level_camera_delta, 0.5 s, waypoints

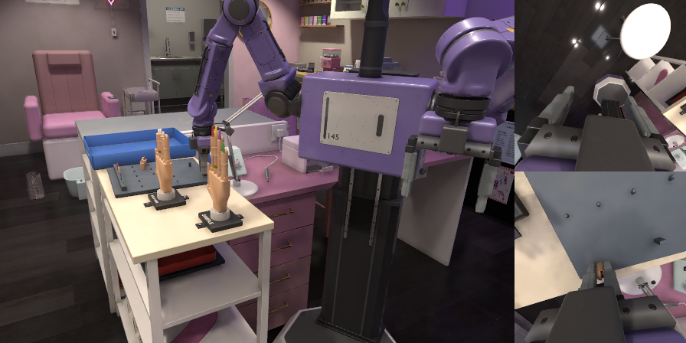R -170 439 1197, 0 100 1, -32 -1 95, 16. L 293 230 537, 0 100 0, -86 0 51, 94. Base. Camera 475, 1 35 94, 100 -2 0

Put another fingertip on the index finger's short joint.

R491451486500481500484 L500500500 B500500500
